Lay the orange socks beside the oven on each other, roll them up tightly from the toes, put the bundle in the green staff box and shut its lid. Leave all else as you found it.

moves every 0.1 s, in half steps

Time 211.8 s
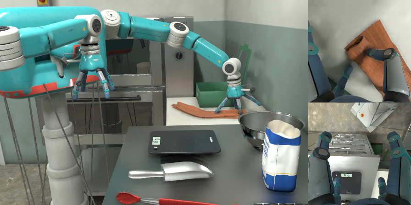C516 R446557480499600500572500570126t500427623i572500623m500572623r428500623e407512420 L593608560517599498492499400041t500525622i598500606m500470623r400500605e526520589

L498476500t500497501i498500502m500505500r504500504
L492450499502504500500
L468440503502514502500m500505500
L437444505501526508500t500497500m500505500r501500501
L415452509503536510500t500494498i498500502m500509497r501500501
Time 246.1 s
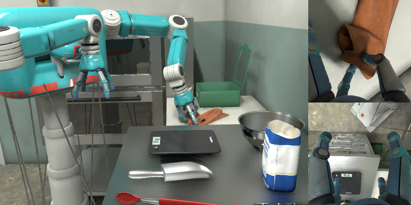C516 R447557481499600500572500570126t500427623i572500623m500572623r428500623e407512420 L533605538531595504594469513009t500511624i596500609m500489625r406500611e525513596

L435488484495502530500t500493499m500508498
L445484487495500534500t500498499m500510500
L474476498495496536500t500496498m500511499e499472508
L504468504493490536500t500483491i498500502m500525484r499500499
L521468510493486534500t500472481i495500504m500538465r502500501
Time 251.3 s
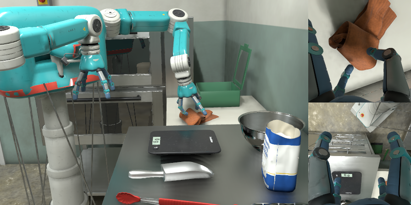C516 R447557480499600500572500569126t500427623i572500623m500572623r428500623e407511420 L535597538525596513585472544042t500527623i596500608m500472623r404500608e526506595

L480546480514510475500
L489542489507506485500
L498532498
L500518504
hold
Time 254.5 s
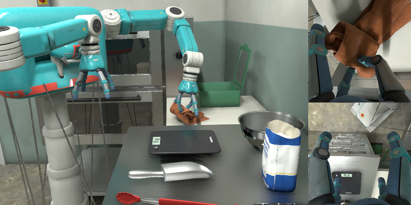C516 R447557480499600500572500570126t500427623i572500623m500572623r428500623e407512420 L529595538479597489586524546005t500505622i583500618m500486626r416500618e523503603

L526492520484488529500t500473477i497500502r501500501
L526496522484488529500i496500502
L526500522482488529500
L526504522482488527500t500474478i498500501m500546455r499500499
L528506522482488527500i498500501
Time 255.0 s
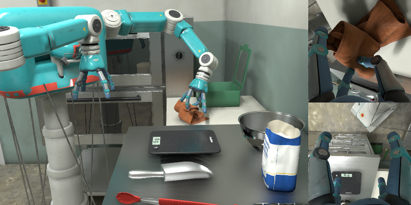C516 R447557480499600500572500570126t500427623i572500623m500572623r428500623e407512420 L535594542458586472571551549004t500503621i579500621m500486626r417500619e521507606

L530512523482486525500i498500501
L530518525482484523500r502500501
L526522522487486515500t500476479r503500502
L519522518491490507500r504500502
L509512509496494504500i499500500
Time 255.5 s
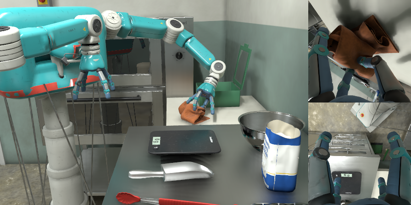C516 R447557481499600500572500570126t500427623i572500623m500572623r428500623e407512420 L543600548448571453553571547003t500502620i577500622m500485626r419500620e521518604

Lr501500500
Lt500477480i499500500r502500501
Lr503500501
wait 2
Lr502500501
hold
L498496502502500498500t500480483i502500499m500543460r499500500
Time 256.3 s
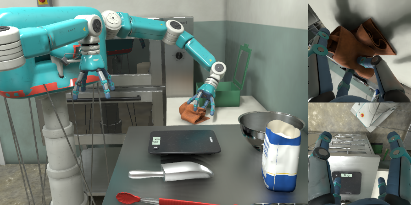C516 R447557480499600500572500570126t500427623i572500623m500572623r428500623e407512420 L543600548448570452552571547003t500502620i575500622m500485626r424500622e521518604

L498494502504500494500t500497495i510500495m500525481r490500495
L500494500507500493500t500518502i515500491m500498494r488500493
L500494500507500493500t500525503i515500491m500487497r482500488
L498494500507500493500t500524503i511500492m500484498e502480502
L498492500507500493500t500515502i508500494m500485501r491500493
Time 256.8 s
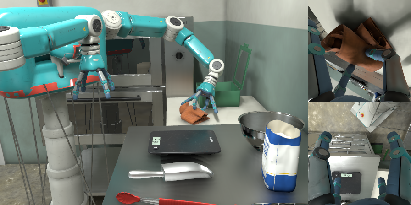C516 R447557481499600500572500570126t500427623i572500623m500572623r428500623e407512420 L543599548453576456557564551039t500527623i593500611m500475622r406500610e521514605

L500492500507500493500t500504501m500494501
L498494500507500493500t500499500m500499501
L500486504511500489500i502500498
L505468508517500483500
L507458507522500478500t500499500
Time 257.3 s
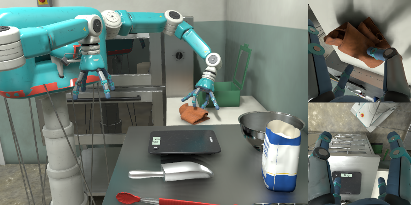C516 R447557481499600500572500570126t500427623i572500623m500572623r428500623e407512420 L545595549462586466564551558043t500528623i595500610m500472623r404500609e521507607

L502460502522502476500i502500498
L494468498520504476500
L489476493520504476500
L485480489522504476500
L483484487522504476500
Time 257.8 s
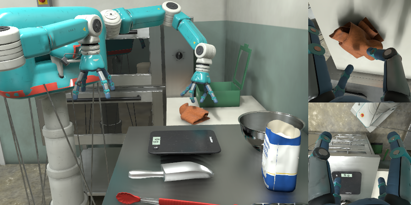C516 R447557480499600500572500570126t500427623i572500623m500572623r428500623e407512420 L543589548484598486574521563042t500528623i594500610m500472623r404500609e520497609

L483484485520506476500
L481486484522506476500
L485488489518504481500
L494492496507502491500
hold
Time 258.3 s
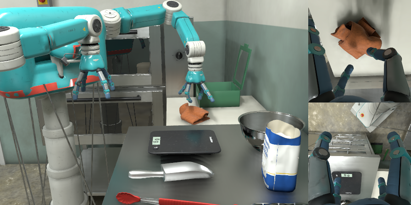C516 R447557480499600500572500570126t500427623i572500623m500572623r428500623e407512420 L541586546500600500578501562042t500528623i594500610m500472623r404500609e521496606

L500498502
hold
Lt500508500m500492500
Lt500517500m500483500
Lt500524500m500476500
Lt500526500m500473500
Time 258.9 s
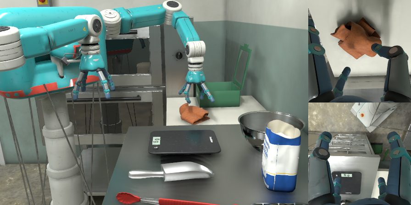C516 R447557481499600500572500570126t500427623i572500623m500572623r428500623e407512420 L541586546499600499578501562071t500543623i594500610m500459624r404500609e521496606

Lt500528500m500472500
Lt500519500m500477499
Lt500510500
Lt500506499
hold
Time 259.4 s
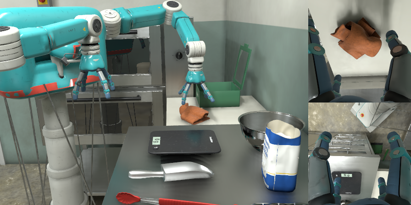C516 R447557480499600500572500570126t500427623i572500623m500572623r428500623e407512420 L541586546499600499578501562126t500571624i595500610m500428623r404500609e521496606

Lt500502500
hold
L495522512
L488554525
L488568525
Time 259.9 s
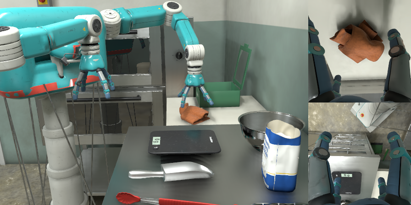C516 R447557480499600500572500570126t500427623i572500623m500572623r428500623e407512420 L540592548499600499578501562126t500573623i595500610m500427623r404500609e521498606

L493564515e509528485
L498560506
L498556502
L498540502
L500514502
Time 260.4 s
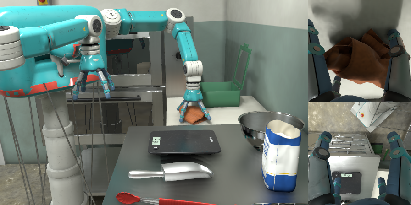C516 R447557480499600500572500570126t500427623i572500623m500572623r428500623e407511420 L539608550499600499578501562126t500573624i595500610m500427623r404500609e523506603

hold
hold
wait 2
Lt500498499i498500501m500503500r503500502
Lt500490503i489500508m500515504r512500509
Lt500469507i491500507m500519505r512500509
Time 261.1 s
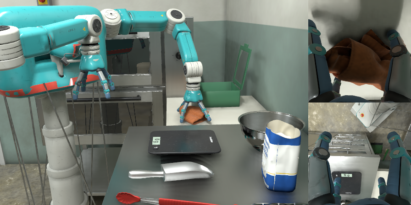C516 R447557480499600500572500570126t500427623i572500623m500572623r428500623e407511420 L539608550499600499578501562125t500570624i591500613m500432624r408500612e523506603

Lt500469506i489500508m500519504r517500511
Lt500469503m500519502r517500509
Lt500469500i495500503m500519501
Lt500469498i495500503m500519500r510500504
Lt500469494i495500502m500519498r508500502
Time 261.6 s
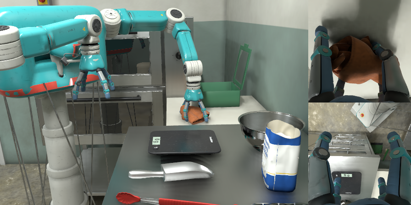C516 R447557481499600500572500570126t500427623i572500623m500572623r428500623e407511420 L540607550501600500578499562063t500536630i579500621m500459628r428500624e523505603

Lt500468490i497500501m500519497r507500502
Lt500469486i498500501m500519496r506500501
Lt500486491i495500502m500518495r506500501
Lt500503500i494500502m500518494r506500500
Lt500510503i496500501m500517493r506500500
